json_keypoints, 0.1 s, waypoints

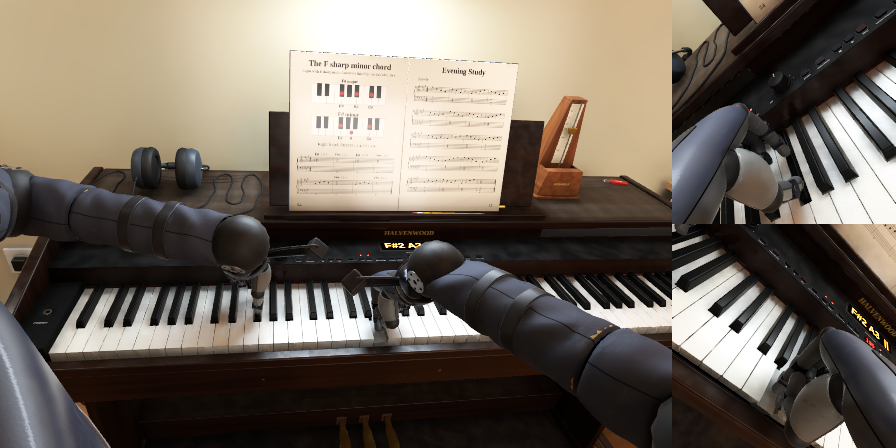R 580 90 742, 0 0 -100, 64 77 0, 0, tips 21 44 80, 17 48 124, 6 43 74, -10 40 67, -22 39 60. L 481 281 754, 4 3 -100, -70 -71 -5, 14, tips 16 -26 124, 15 -67 126, 6 -43 74, -10 -40 66, -21 -39 60. Camera 90 -143 1250, 71 49 -51, 61 -79 8
{"right": {"points": [580.1, 90.5, 861.6, 573.5, 82.8, 741.6, 586.4, 98.1, 741.6], "thumb": [21.5, 43.8, 80.3], "index": [17.2, 47.8, 124.4], "middle": [5.9, 43.5, 74.4], "ring": [-10.0, 39.9, 66.5], "little": [-22.0, 38.6, 59.6]}, "left": {"points": [476.3, 277.1, 873.7, 469.1, 269.2, 752.9, 493.0, 293.3, 754.7], "thumb": [15.6, -26.0, 124.4], "index": [15.1, -66.9, 125.8], "middle": [6.3, -43.3, 74.0], "ring": [-10.0, -40.4, 66.2], "little": [-21.5, -39.4, 59.7]}}

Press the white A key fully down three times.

{"right": {"points": [581.2, 91.2, 856.7, 574.3, 83.1, 736.8, 587.2, 98.5, 736.7], "thumb": [21.4, 43.7, 80.2], "index": [17.2, 45.8, 124.4], "middle": [5.9, 43.5, 74.3], "ring": [-9.8, 39.7, 66.1], "little": [-22.3, 39.2, 59.4]}, "left": {"points": [477.1, 278.1, 870.9, 468.6, 269.6, 750.3, 493.4, 294.5, 751.9], "thumb": [15.2, -26.2, 124.9], "index": [15.4, -67.4, 125.9], "middle": [6.2, -43.1, 74.7], "ring": [-10.0, -40.4, 65.4], "little": [-21.3, -39.4, 59.8]}}
